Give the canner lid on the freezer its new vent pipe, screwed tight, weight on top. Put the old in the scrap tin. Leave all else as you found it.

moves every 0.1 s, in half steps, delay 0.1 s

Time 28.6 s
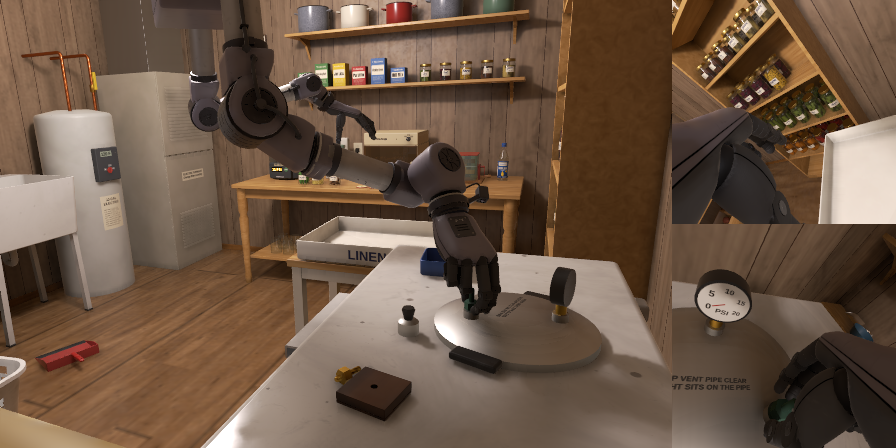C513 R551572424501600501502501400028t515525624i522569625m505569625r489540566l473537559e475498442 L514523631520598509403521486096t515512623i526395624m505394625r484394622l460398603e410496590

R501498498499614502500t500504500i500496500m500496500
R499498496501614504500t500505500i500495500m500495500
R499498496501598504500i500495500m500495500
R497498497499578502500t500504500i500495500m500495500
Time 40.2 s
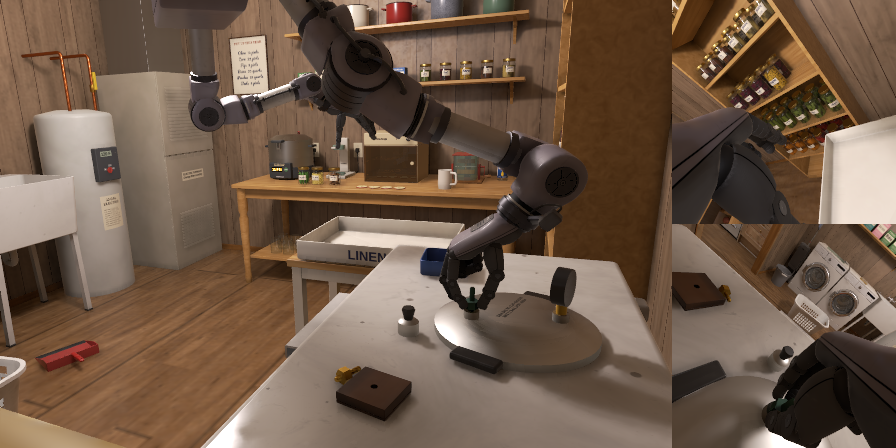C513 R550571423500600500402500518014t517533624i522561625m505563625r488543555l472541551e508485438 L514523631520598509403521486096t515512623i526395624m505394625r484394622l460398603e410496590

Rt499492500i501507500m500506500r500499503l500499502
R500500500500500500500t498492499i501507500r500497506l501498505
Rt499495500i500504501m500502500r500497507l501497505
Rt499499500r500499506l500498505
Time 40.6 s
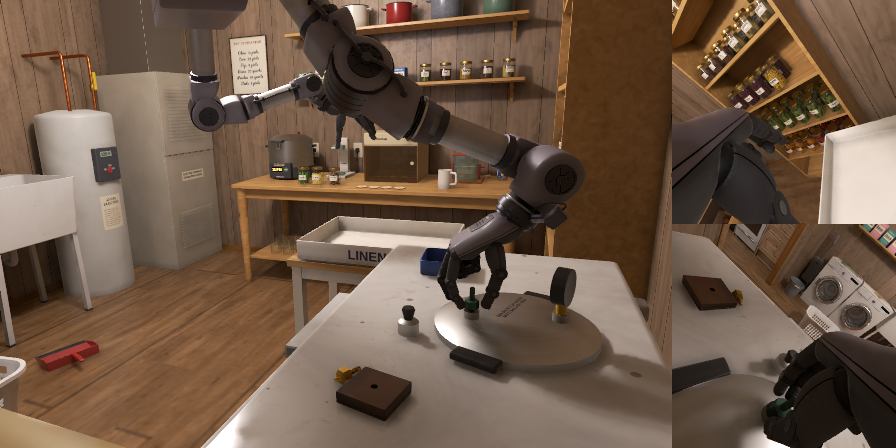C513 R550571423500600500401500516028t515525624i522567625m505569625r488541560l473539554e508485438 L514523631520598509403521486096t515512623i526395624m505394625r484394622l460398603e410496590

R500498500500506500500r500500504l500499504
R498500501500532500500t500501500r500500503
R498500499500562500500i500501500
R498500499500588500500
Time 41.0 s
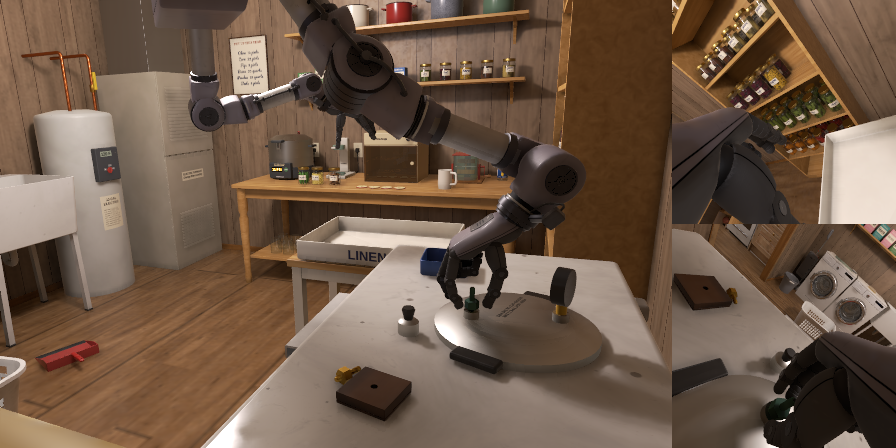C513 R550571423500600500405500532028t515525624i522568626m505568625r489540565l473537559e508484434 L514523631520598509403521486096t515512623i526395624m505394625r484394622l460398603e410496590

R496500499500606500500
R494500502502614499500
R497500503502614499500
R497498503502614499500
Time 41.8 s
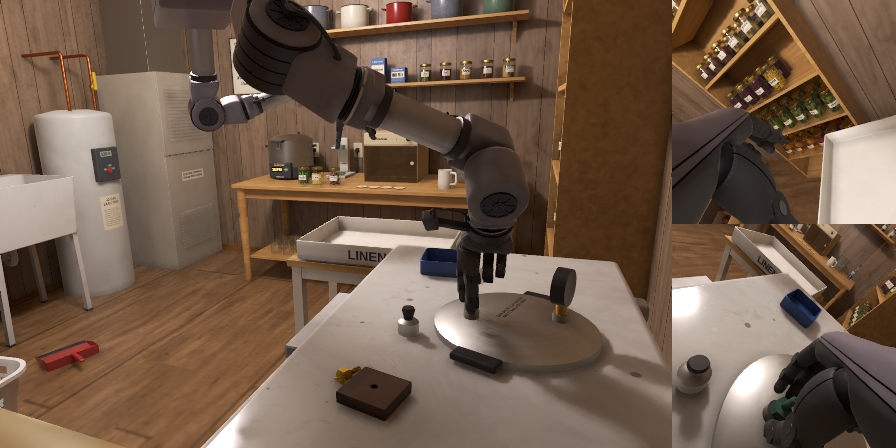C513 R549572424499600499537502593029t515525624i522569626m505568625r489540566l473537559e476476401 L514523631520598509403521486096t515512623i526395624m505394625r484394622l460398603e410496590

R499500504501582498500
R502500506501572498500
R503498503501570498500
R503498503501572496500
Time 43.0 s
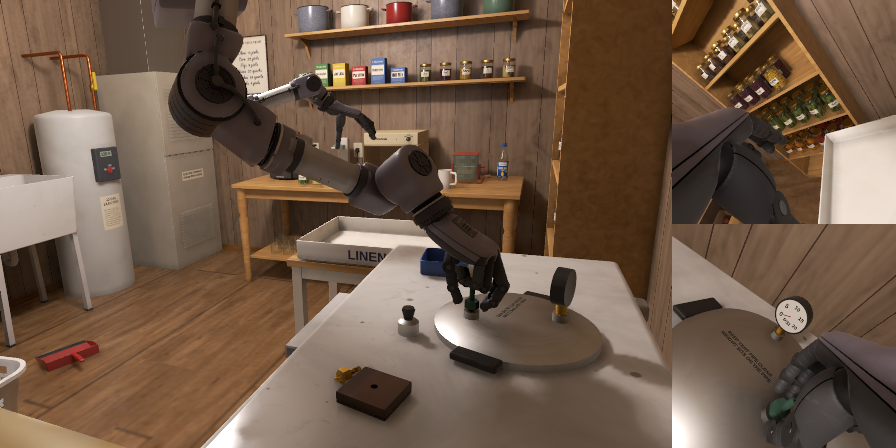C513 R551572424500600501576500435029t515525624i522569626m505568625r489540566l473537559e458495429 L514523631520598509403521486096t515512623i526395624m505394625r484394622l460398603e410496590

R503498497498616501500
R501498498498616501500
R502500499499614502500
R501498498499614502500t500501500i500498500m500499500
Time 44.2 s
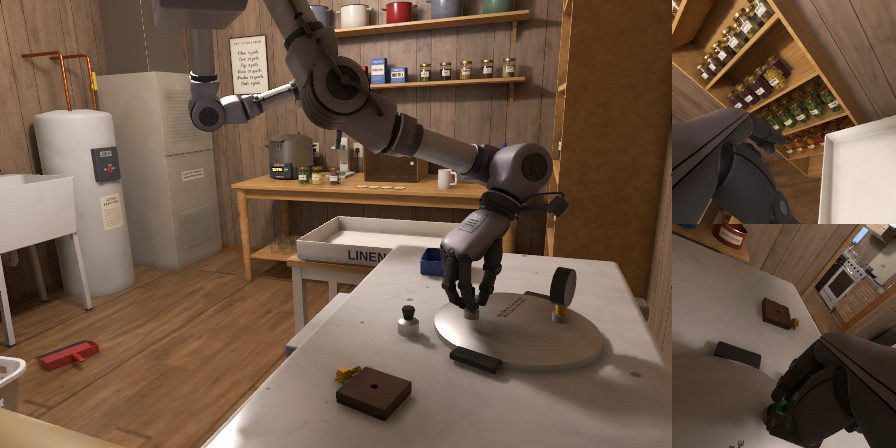C513 R551571422500600499410500456014t515530625i521557626m505563626r489540566l473537559e500491444 L514523630520598509403521486096t515512623i526395624m505394625r484394622l460398603e410496590

R501500502500496500500t501507499i500496498m500495499
R501502502500474500500t501509498i500496498r500500497l500500498
R503502503500444500500t501509498i500495498m500496499
R501500504500416500500t500509497i500494497m500495498r500500497l500500497
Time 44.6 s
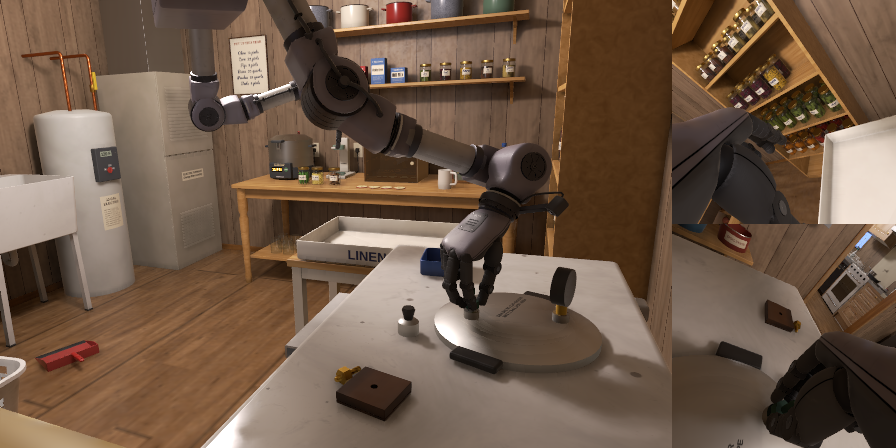C513 R551571423500600499417500444011t515533624i521556626m505561625r489540564l473537558e496493445 L515523630520598509403521486096t515512623i526395624m505394625r484394622l460398603e410496590

R501500504500398500500t500510497i499493497m500494497r500500497
R499502504500388500500t500511496i499492497m500493497l500500498
R499500504500386500500t500513496r500500497l500500498
R497500505499386498500t500514496r500501497l500500498
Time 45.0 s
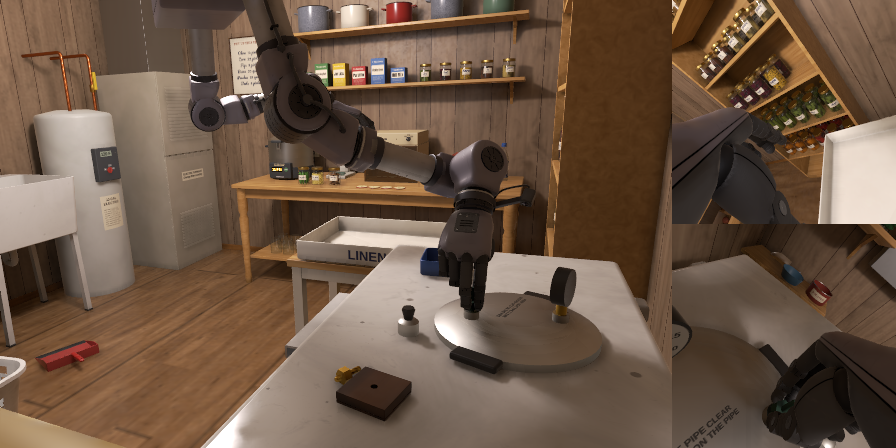C513 R552571423500600500480500402010t516533624i521556625m505561625r489540561l473537555e476498442 L515523631520598509403521486096t515512623i526395624m505394625r484394622l460398603e410496590

R495500506499384498500m500493497l500501498
R495500504500382500500t500513496r500501498l500501498
R494500502500384500500r500501498
R494500500499386498500
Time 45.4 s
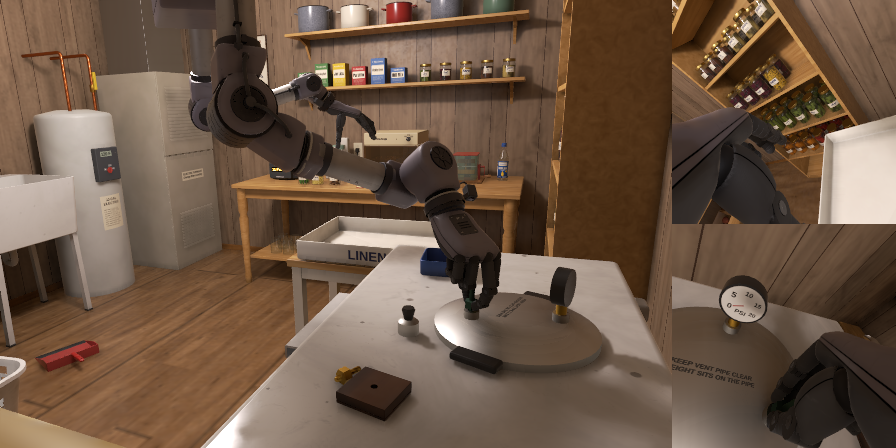C513 R552571425499600500562500421010t515533624i521556625m505561625r488541557l473538553e458495429 L515523631520598509403521486096t515512623i526395624m505394625r484394622l460398603e410496590

R492500500499386498500r500501499l500501499
R493500498502398499500
R493500496502412499500
R494498495500418500500
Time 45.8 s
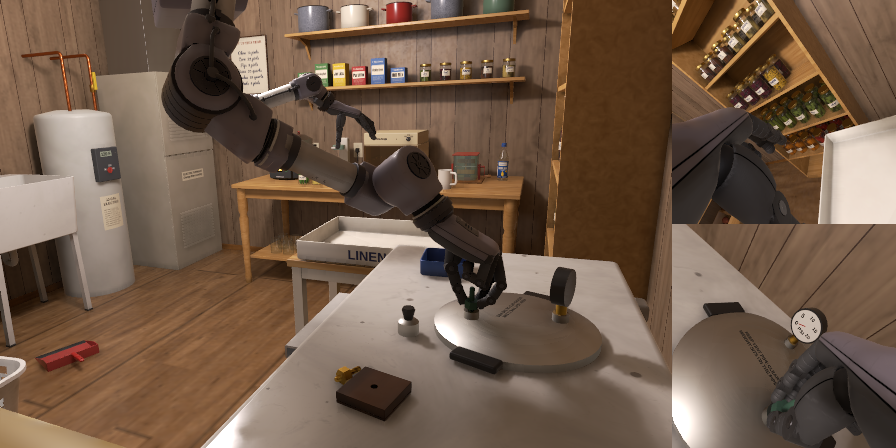C513 R551571425500600499599500489010t515533624i521556625m505561625r488542556l472539552e454487414 L515523631520598509403521486096t515512623i526395624m505394625r484394622l460398603e410496590

R496500495500424500500m500492497l500501499
R496500495500426500500
R496500495501428502500
R496500495501426502500
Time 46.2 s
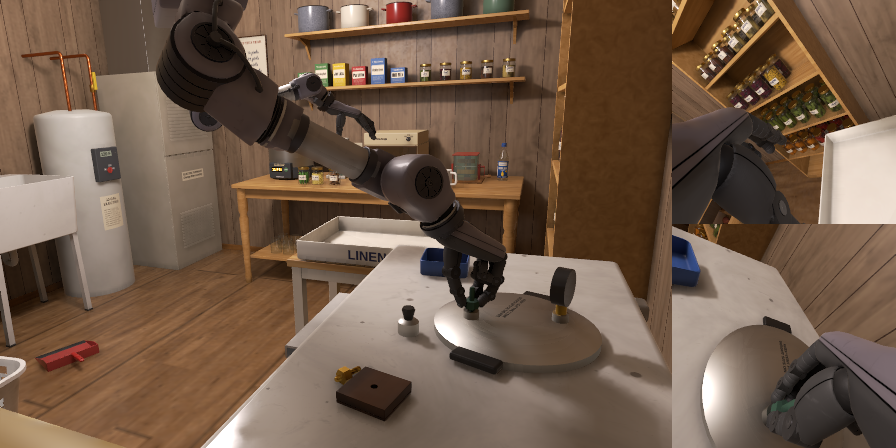C513 R550571425500600499590500544010t515533624i521556625m505561625r488542556l472540551e461479404 L514523631520598509403521486096t515512623i526395624m505394625r484394622l460398603e410496590

R498500492501426502500
R498500494501426502500
R498500494501414502500
R500500494501400502500
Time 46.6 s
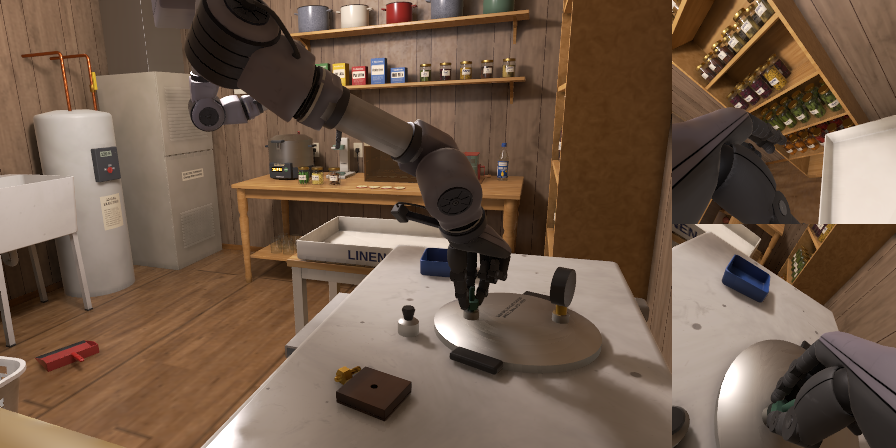C513 R549571424500600499553501585010t515533624i521556625m505561625r488542556l472540551e475476401 L514523631520598509403521486096t515512623i526395624m505394625r484394622l460398603e410496590

R502500493500388500500
R502500493500384500500
R505500494499386502500
R505500496499386502500
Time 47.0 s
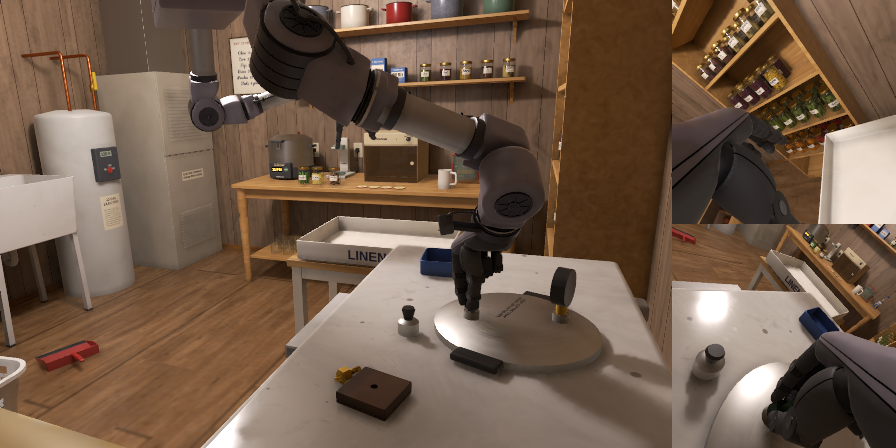C513 R549571423502600500472501596010t516534624i521556625m505561625r488542556l472540551e494482415 L514523631520598509403521486096t515512623i526395624m505394625r484394622l460398603e410496590

R506498498499394502500
R506498500499406502500t499513496
R504494501499438502500
R503488503499472502500
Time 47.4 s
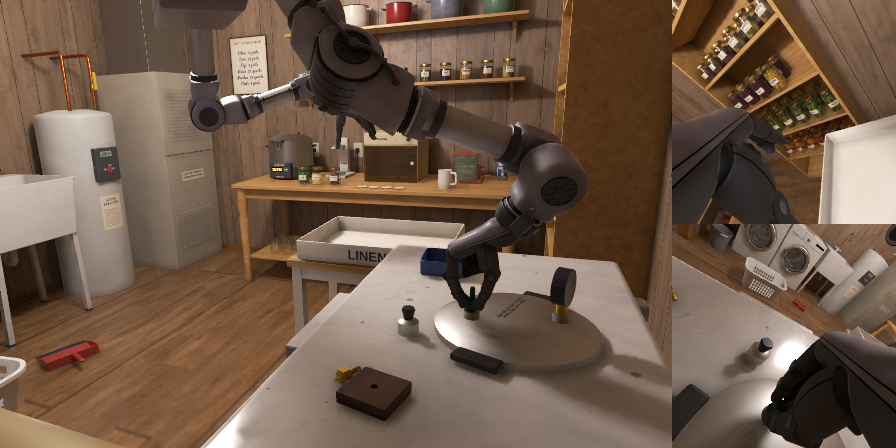C513 R550571422501600501416500554010t515533624i521556625m505561625r488542556l472540551e506484430 L514523630520598509403521486096t515512623i526395624m505394625r484394622l460398603e410496590

R501486502
R500486500t500511496i500495498
R499492498t500509497i500497499m500493497
R499496498
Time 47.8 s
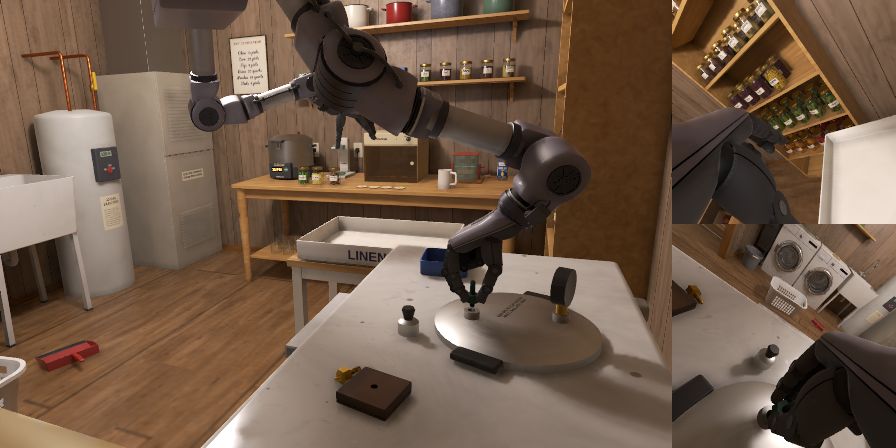C513 R550568423500600500412500548010t514533624i521555625m505561625r488542556l472540551e504484429 L514523631520598509403521486096t515512623i526395624m505394625r484394622l460398603e410496590

hold
hold
R501500504
R502498520500504500500
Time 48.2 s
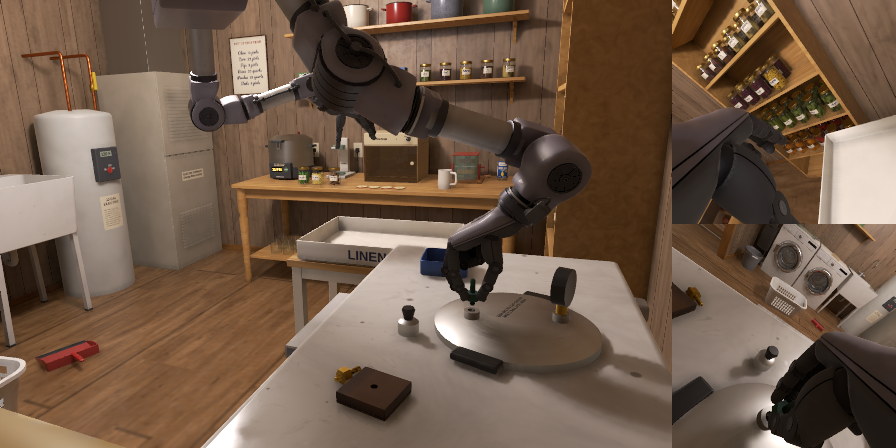C513 R550568423500600500412500548011t514533624i521555625m505561625r488542556l472540551e504484429 L514523631520598509403521486096t515512623i526395624m505394625r484394622l460398603e410496590

R505498544500508500500
R506500571500512500500
R507500594500518500500t502510497
R508500604500520500500
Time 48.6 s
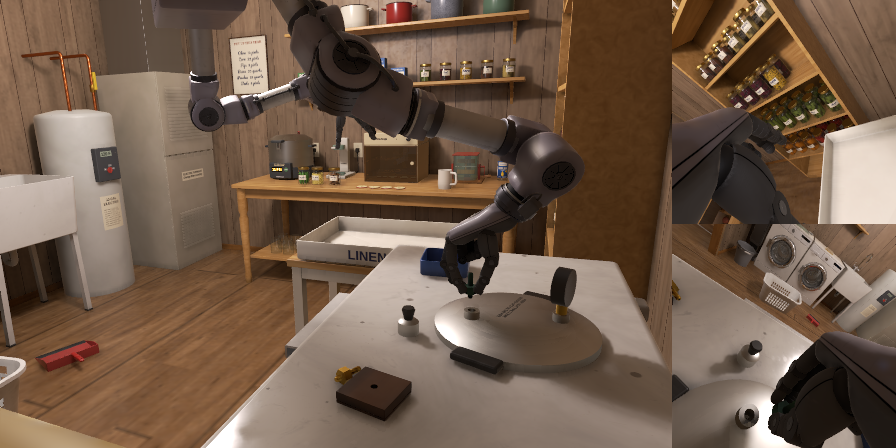C513 R551568434500600500416500554010t514533624i521555625m505561625r488542556l472540551e502487433 L515523631520598509403521486096t515512623i526395624m505394625r484394622l460398603e410496590

R508500604500520500500
R510498605502520499500
R510498605502520499500
R508498606500520500500
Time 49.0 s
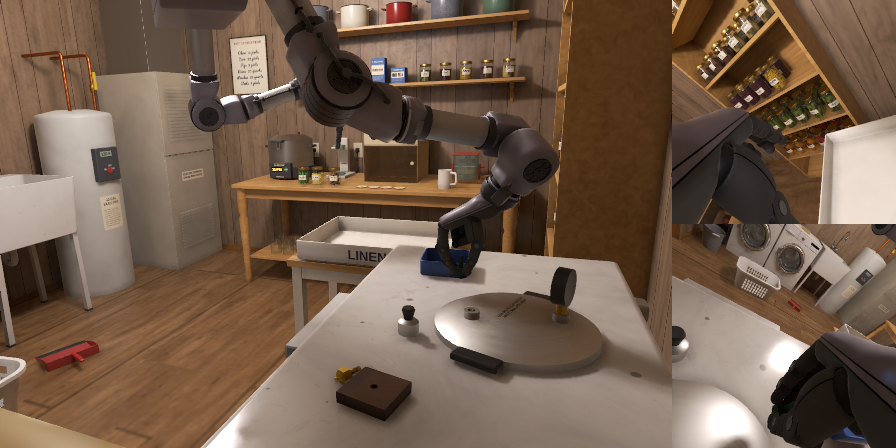C513 R553568457500600500425500566010t514533624i521555625m505561625r488542556l472540551e500491443 L514523631520598509403521486096t515512623i526395624m505394625r484394622l460398603e410496590

R509498608500520500500
R509498608502520499500
R510498605501520498500
R509498602499518498500
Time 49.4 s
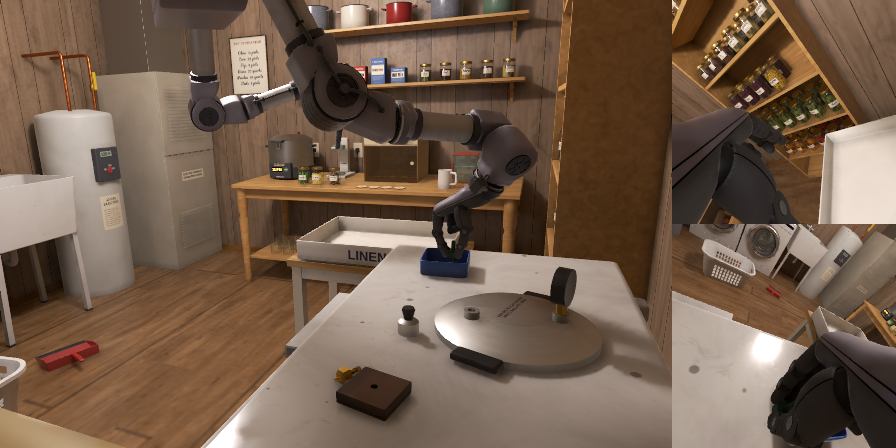C513 R555567480500600500436500577010t514533624i521555625m505561625r488542556l472540551e499494456 L515523631520598509403521486096t515512623i526395624m505394625r484394622l460398603e410496590

R509498595500516500500
R507500573502514499500
R503500547502510499500
R500500523
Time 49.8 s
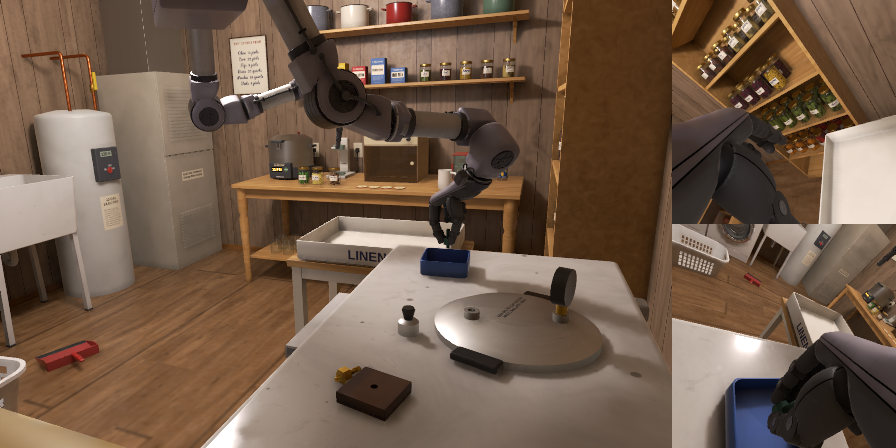C513 R557567499500600500445500584010t514533624i521555625m505561625r488542556l472540551e499493467 L515523631520598509403521486096t515512623i526395624m505394625r484394622l460398603e410496590

hold
hold
hold
R499518496
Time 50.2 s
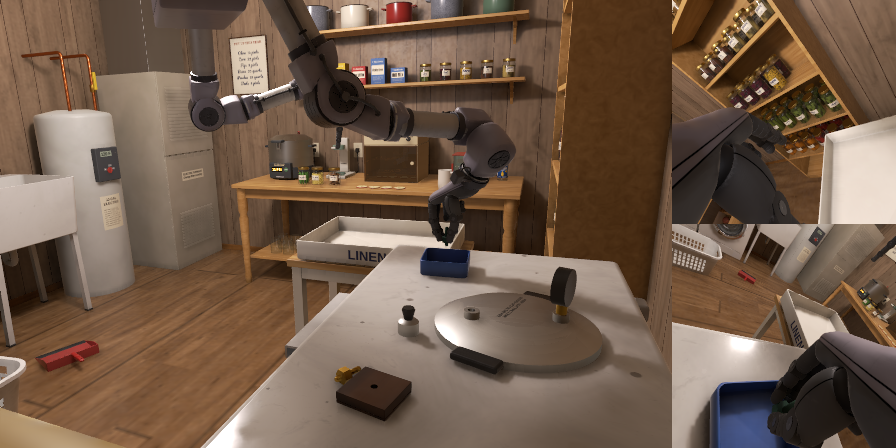C513 R557567501500600500446500584010t514533624i521555625m505561625r488542556l472540551e499493467 L514523631520598509403521486096t515512623i526395624m505394625r484394622l460398603e410496590

R498536494t501507498i500498499m500494497
R498544494t500502500i500499500m500498499
R499544498t500499500i500501500m500501500
R500536500
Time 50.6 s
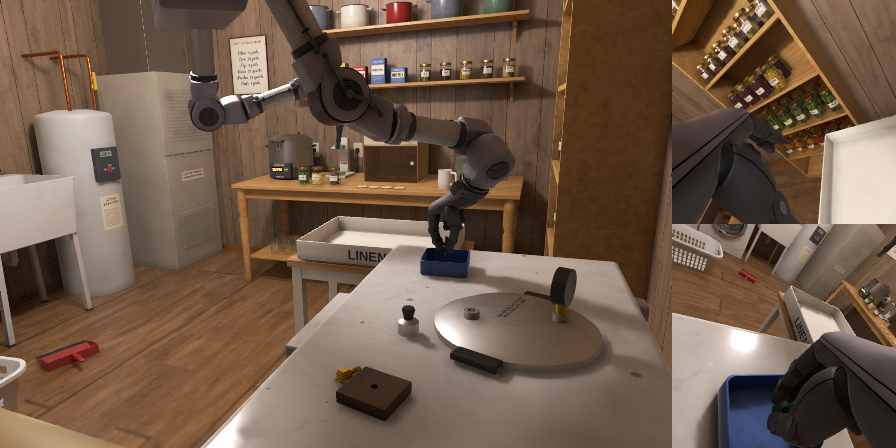C513 R556575500500600500446500584012t514532624i521555625m505561625r488542556l472540551e503491469 L514523631520598509403521486096t515512623i526395624m505394625r484394622l460398603e410496590

R500524500i500501500m500501500
R500512500t500499500i500501500m500501500
Rt500497500i500503500m500503500
Rt500493500i501509500m500506500r500499503l500499502
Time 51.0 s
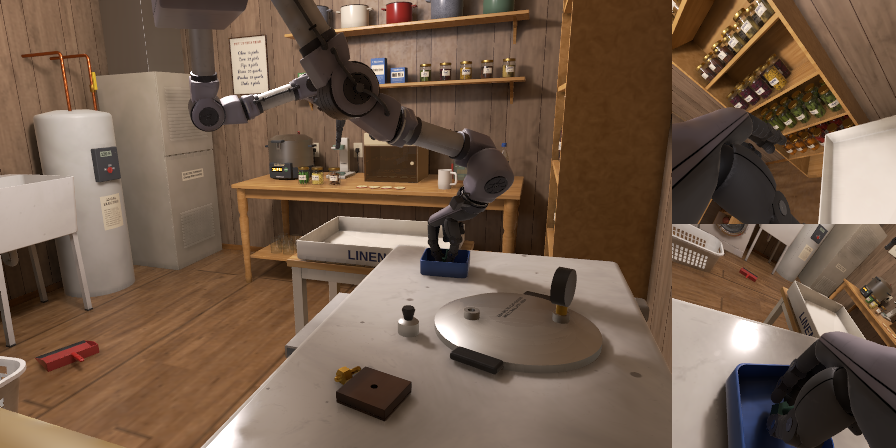C513 R556580500500600500446500584015t514530624i521557625m505563625r488542556l472540551e505490470 L515523631520598509403521486096t515512623i526395624m505394625r484394622l460398603e410496590

Ri501511500r500499505l500499504
Rt501497500m500503500r500499505l500499505
Rt501500500r500499505l500499505
Rr500499505l500499504
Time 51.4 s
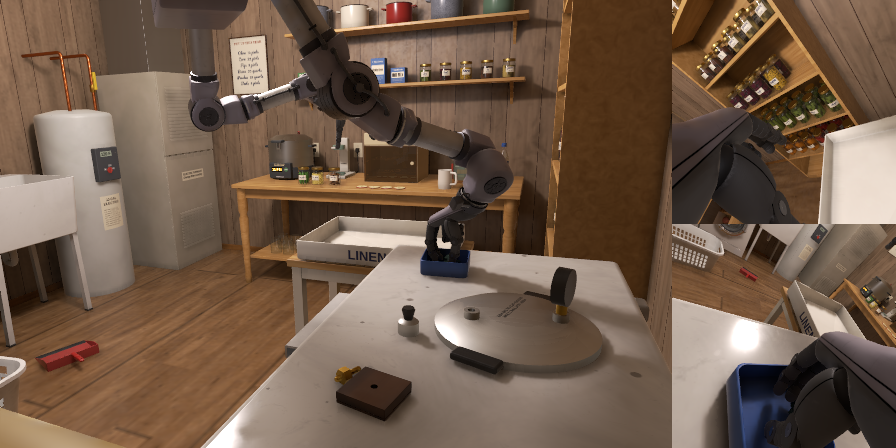C513 R556579500500600500446500584029t515525624i522568625m505569625r488541561l473539555e505490470 L514523631520598509403521486096t515512623i526395624m505394625r484394622l460398603e410496590

Rl500499503
hold
R500490500
R500476500l500500501
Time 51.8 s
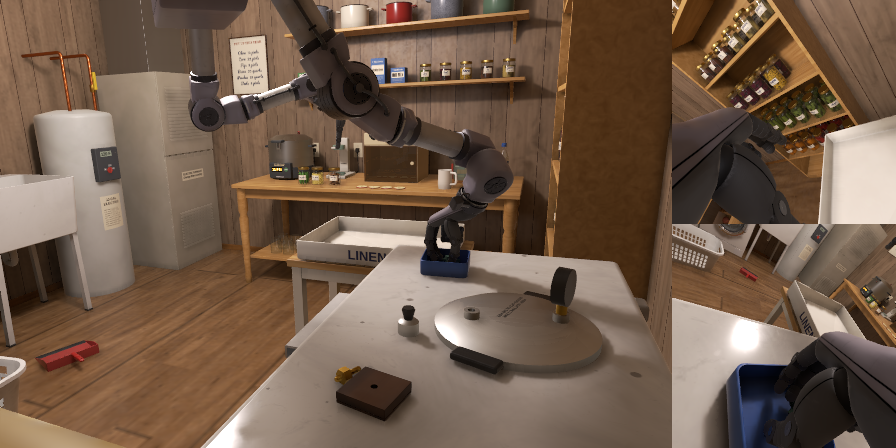C513 R556579500500600500446500584028t515525624i522568625m505569625r489540566l473538559e505490470 L514523631520598509403521486096t515512623i526395624m505394625r484394622l460398603e410496590

R500462500
R500452500
R500456500
R499468498
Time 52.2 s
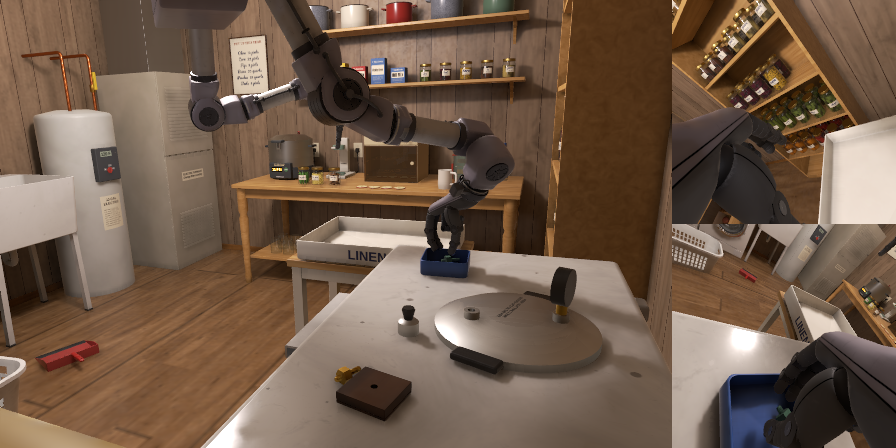C513 R556570500501600500446500584028t515525624i522568625m505569625r489540566l473538560e499493467 L514523631520598509403521486096t515512623i526395624m505394625r484394622l460398603e410496590

R500480500
hold
hold
hold
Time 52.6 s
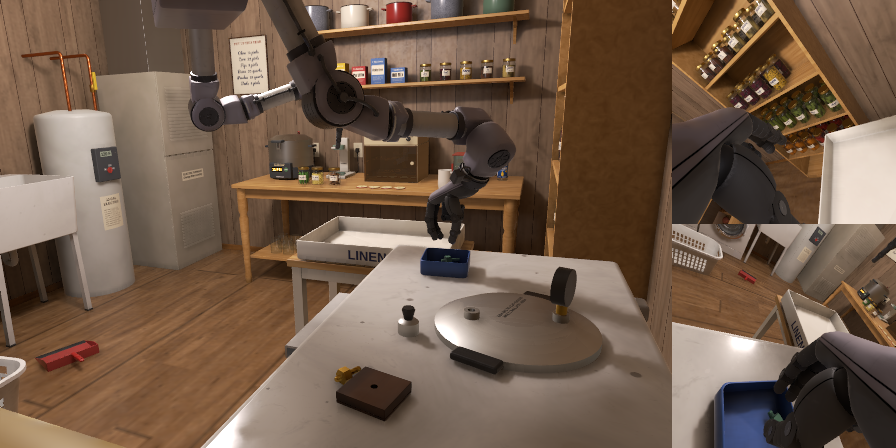C513 R556567500500600500446500584028t515525624i522568625m505569625r489540566l473538560e498494466 L514523631520598509403521486096t515512623i526395624m505394625r484394622l460398603e410496590

hold
Rt499498501i500503501m500498499
Rt499489502i501513503m500487491
Rt500476502i503526502m500478474
Rt501469498i503530498m500480461
Rt501475496i502522496m500490463
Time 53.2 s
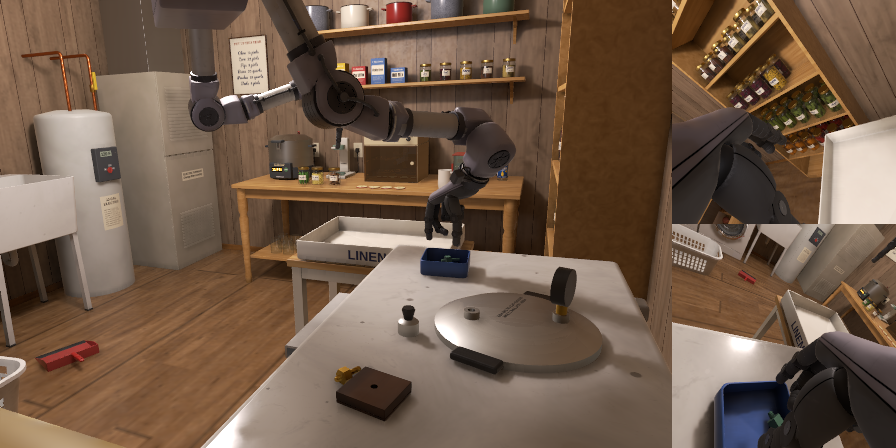C513 R556567500500600500446500584047t515507627i524589628m505549606r489540566l473538560e498494466 L514523631520598509403521486096t515512623i526395624m505394625r484394622l460398603e410496590

Ri501510497m500499479
Rm500499490
Rm500499496
Rt500499500
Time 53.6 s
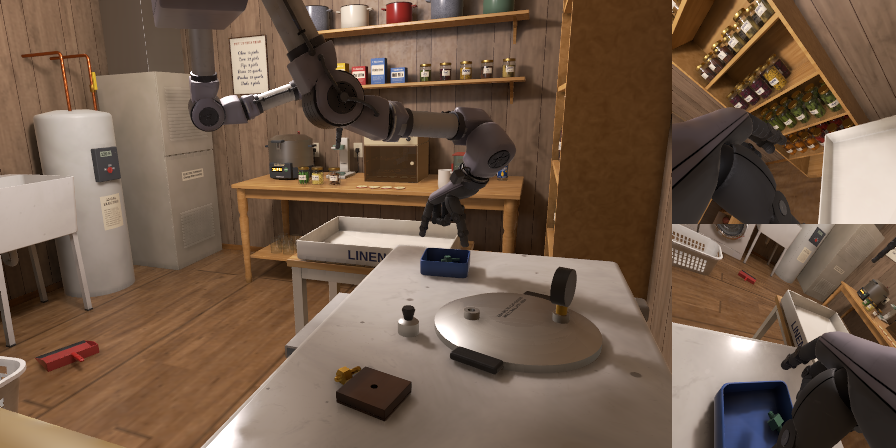C513 R556567500500600500446500584071t515488623i526605625m505543575r489540566l473538560e498494466 L514523631520598509403521486096t515512623i526395624m505394625r484394622l460398603e410496590

B499498501
B494491505
B487481511
R498500494498500501500 B479472518
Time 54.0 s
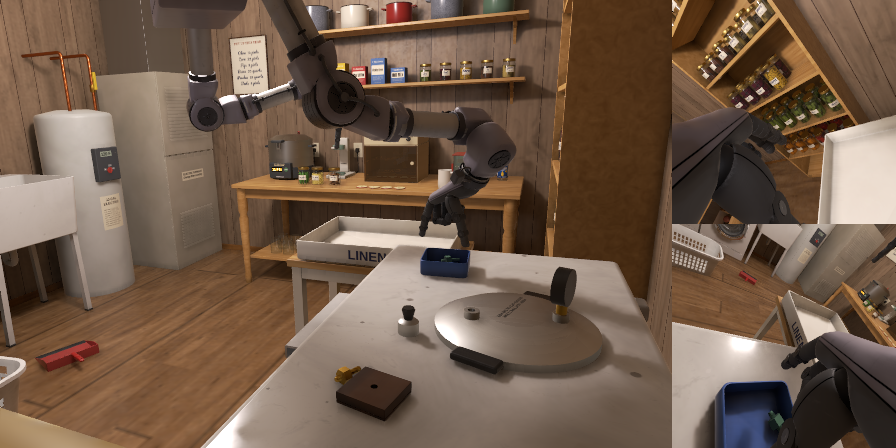C513 R556567498500600500445500583071t515488623i526605625m505543574r489540566l473538560e498494463 L512523628520598509404521484096t515512623i526395624m505394625r484394622l460398603e408496585

B473463523
B470456527
B467451529
B464447532
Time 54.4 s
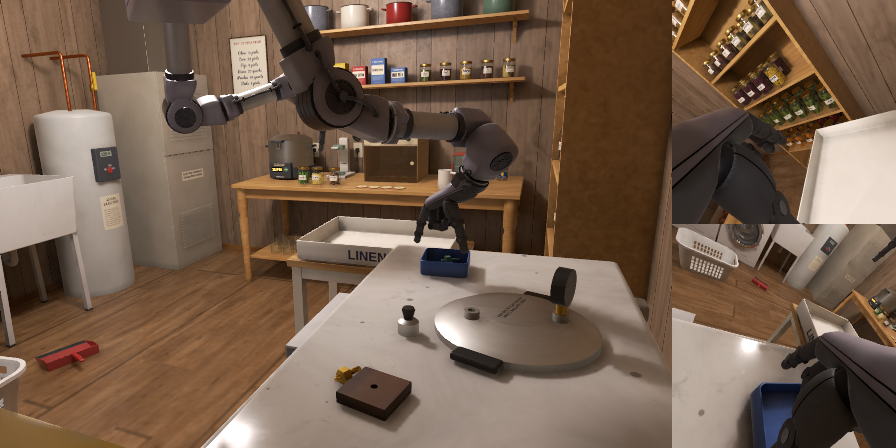C513 R552567485500600500438500579071t515488623i526605625m505543574r489540566l473538560e497494446 L497523611519598511405521476096t515512623i526395624m505394625r484394622l460398603e397496561

B464448532
B464447533
B465450531
B469454528
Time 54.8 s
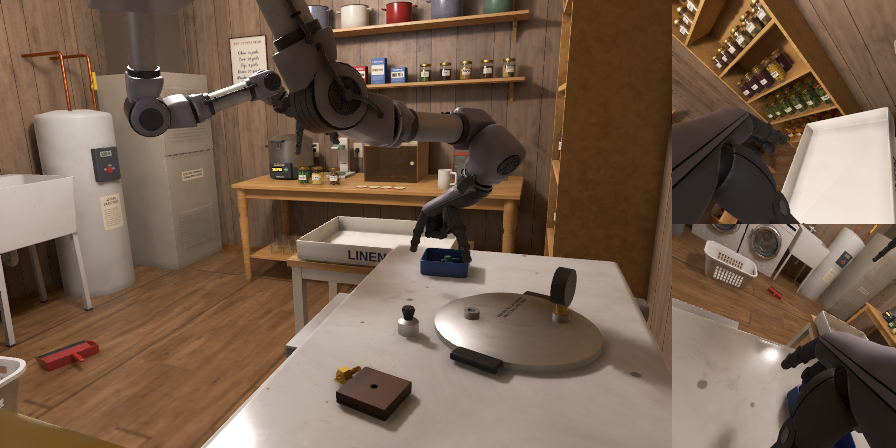C513 R548567469500600499431501572071t515488623i526605625m505543574r489540566l473538560e498494426 L482523589518598512408521467096t515512623i526395624m505394625r484394622l460398603e387496530

B473461524
B478469519
B484477514
B491488508
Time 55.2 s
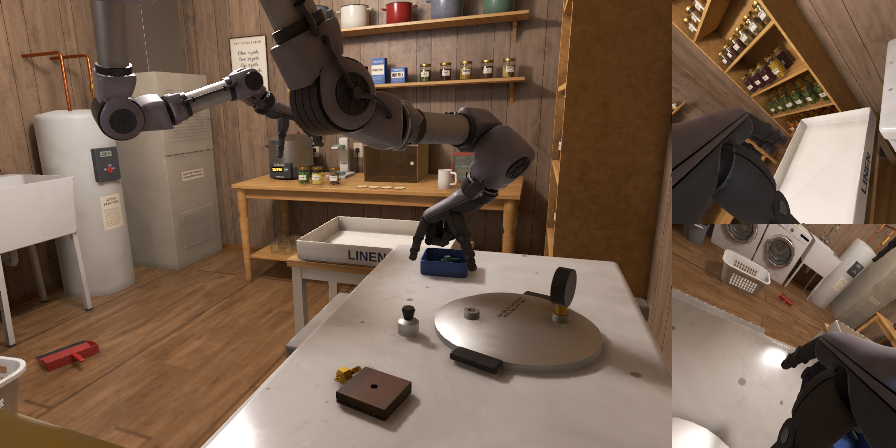C513 R546567458500600499427501568071t515488623i526605625m505543574r489540566l473538560e499494412 L473523574517598513410521462096t515512623i526395624m505394625r484394622l460398603e382496509

hold
hold
hold
hold
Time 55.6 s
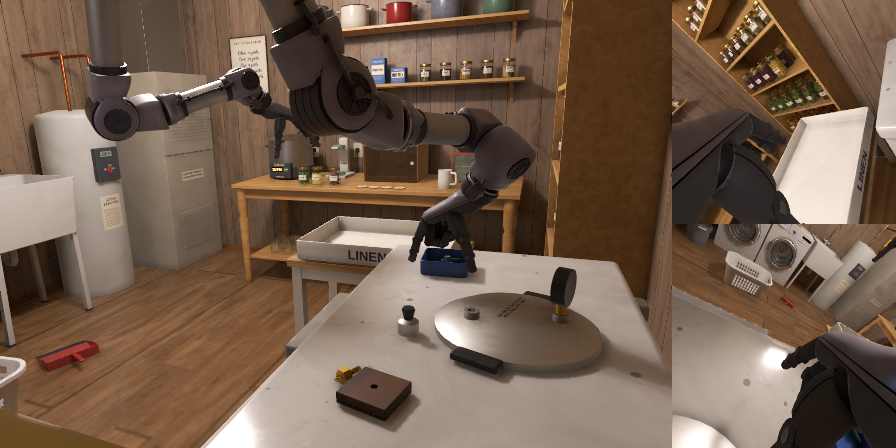C513 R546567459500600500426500568071t515488623i526605625m505543574r489540566l473538560e499494412 L472523574517598514410521461096t515512623i526395624m505394625r484394622l460398603e382496508

hold
hold
R499500496t500502501i500498501
R488502481495504504500t500509501i499493501
R474506462488506508500t500512501i499489501
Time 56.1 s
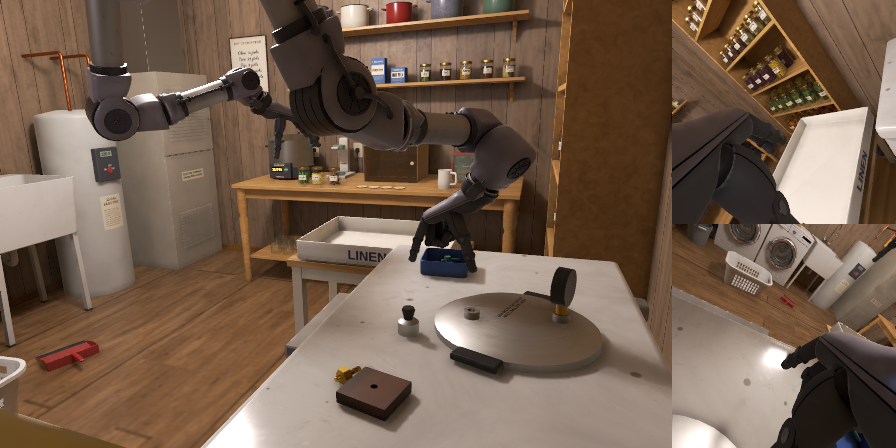C513 R546567458500600499427501568070t515489623i526604625m505543574r489540566l473538560e498494410 L472523574517598514410521461096t515512623i526395624m505394625r484394622l460398603e382496508

R459510439483510513500t500513500i499489500
R448512422478514519500t500511500i499490500
R443514411477516519500t500511500i499490500
R441514411477514521500t500511500i499490500
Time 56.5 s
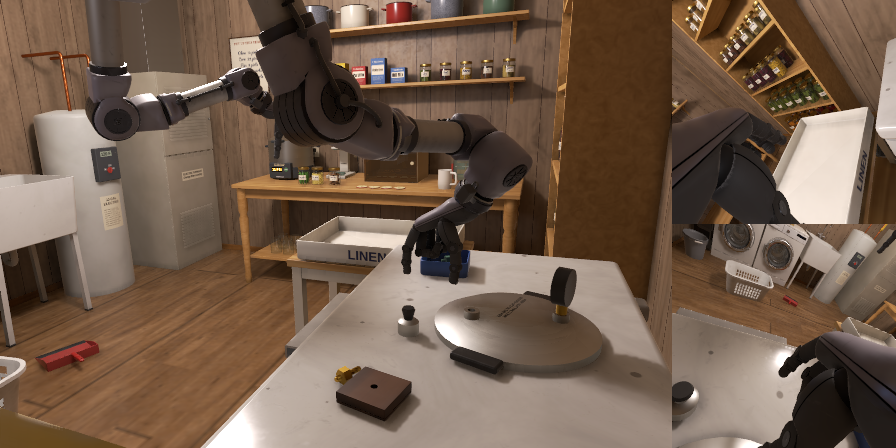C513 R536569443488598486433503574046t515505624i524589626m505543574r489540566l473538560e491498400 L472523574517598514410521461096t515512623i526395624m505394625r484394622l460398603e381496508

R440514409475514522500t500511500i499490500
R443514411478516523500t500511500i499490500
R442514409478516523500t500509500i499489500
R442514409478514523500t500507500i500495500
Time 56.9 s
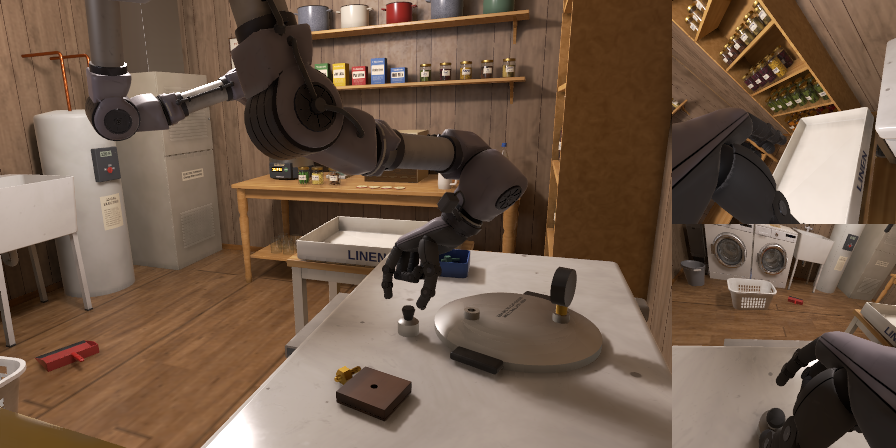C513 R522572422470591472441506581026t515519624i523575626m505543574r489540566l473538560e486498386 L472523574517598514410521461096t515512623i526395624m505394625r484394622l460398603e381496508

R443516412480514525500t500501500i500495500
R446516416482514524500t500502500i500497500
R459510433487512518500t500501500i500496499
R472506456491508511500t500507499i499492498m500500498r500500499l500500499
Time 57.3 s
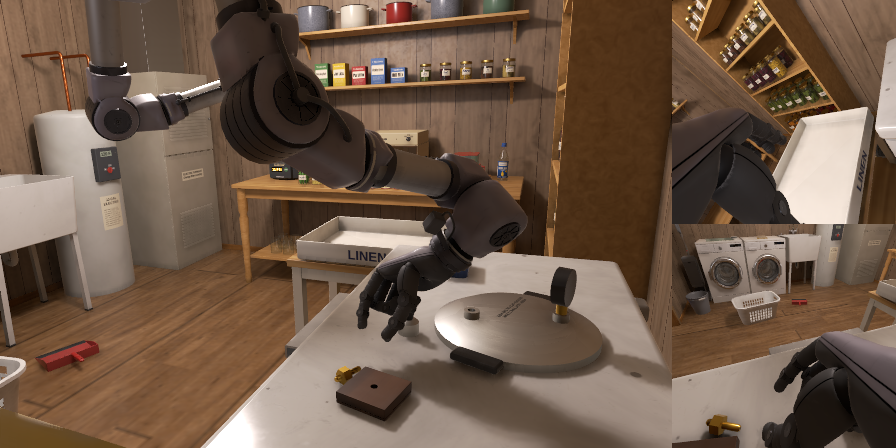C513 R509574403452579463448508585018t515523624i522569626m505543574r489540566l473538560e483497375 L472523574517598514410521461096t515512623i526395624m505394625r484394622l460398603e381496508

R487504479495504506500t500501500i500499500m500501500r500500501l500499500
Rt500502500i500498500m500501500r500500501l500500499
Rt499498501i500504501m500500501l500500501
hold
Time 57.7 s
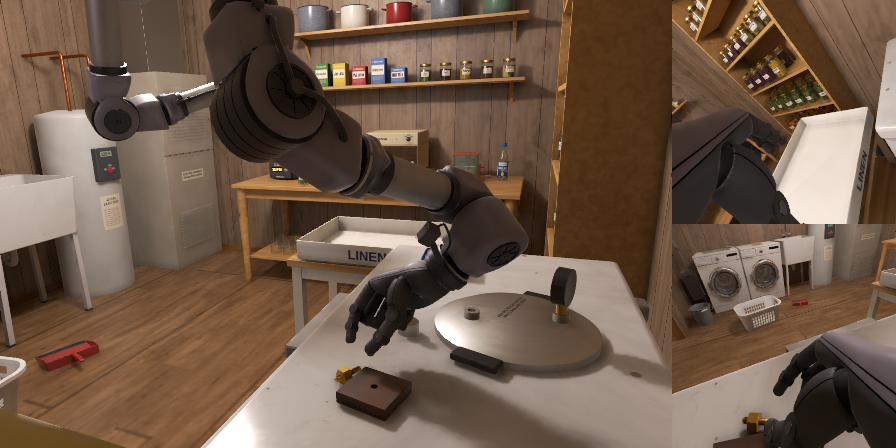C513 R507575399448576462451509587014t515526624i522565625m505544574r489540566l473537559e483496373 L472523574517598514410521461096t515512623i526395624m505394625r484394622l460398603e382496508

Rt500499500
hold
hold
R501500502
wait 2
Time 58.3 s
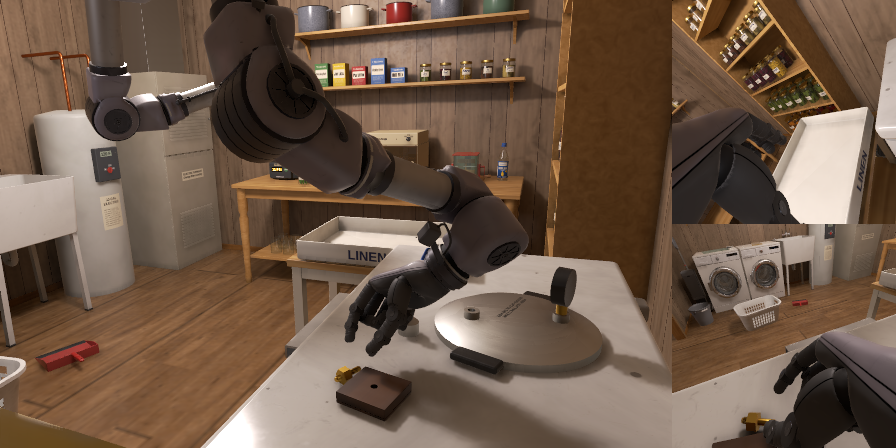C513 R507575399448577462451509586016t515525624i522568626m505544574r489540566l473538560e483496373 L472523574517598514410521461096t515512623i526395624m505394625r484394622l460398603e382496508

hold
R491504492498502499500t500504500i500496500
R483506486t500505500i500495500
R480508481497504497500t500505500i500495500
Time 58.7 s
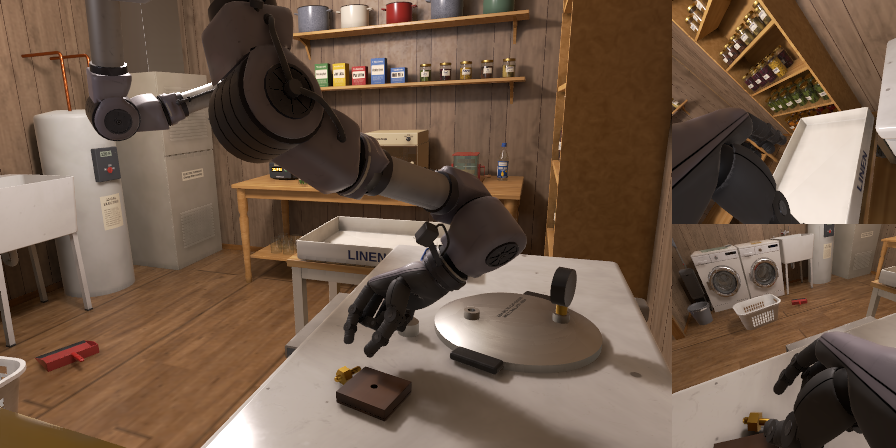C513 R505575398448576462451510587012t515528624i522565626m505544574r489540566l473538560e481496372 L472523574517598514410521461096t515512623i526395624m505394625r484394622l460398603e382496508

R480508481495506497500t500504500i500495500
R480508483495504497500t500504500
R486510487497504497500t500502499i500497499r500500499l500500499
R491512492t500505499i499494498m500500497r500500497l500500497
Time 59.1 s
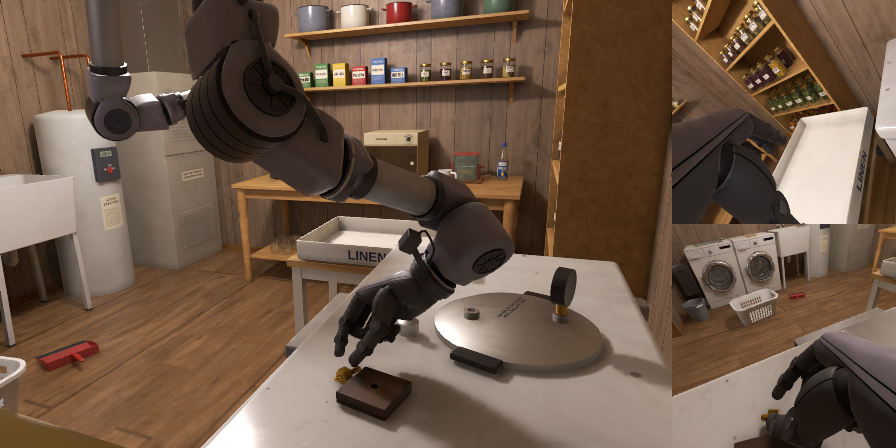C513 R501577394448576461455514588005t515532624i522560625m505544574r489540566l473538560e477495368 L472523574517598514410521461096t515512623i526395624m505394625r484394622l460398603e382496508

R497512497t500499500i500501500m500499500r500499500l500500499
R500510500t500502500i500498500m500500499r500499500
R500510500t500503499i500497499m500500498r500501498l500501498
Rm500500497r500500497l500500497
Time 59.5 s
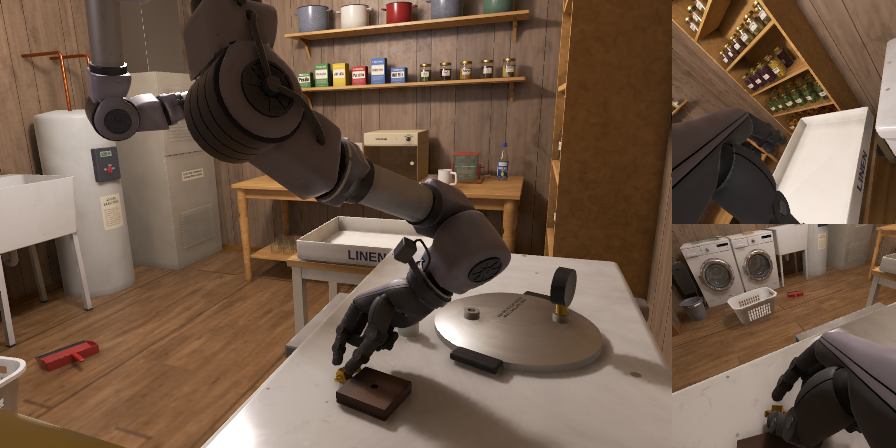C513 R501580394448576462455514588000t515535624i521557625m505543572r489540565l473538558e478496369 L472523574517598514410521461096t515512623i526395624m505394625r484394622l460398603e382496508

Rt500498501i500503501m500500502r500500502l500500502
hold
Rt500500501i500501500m500500502r500500502l500500502
R498500501t500499500i500501500m500500501
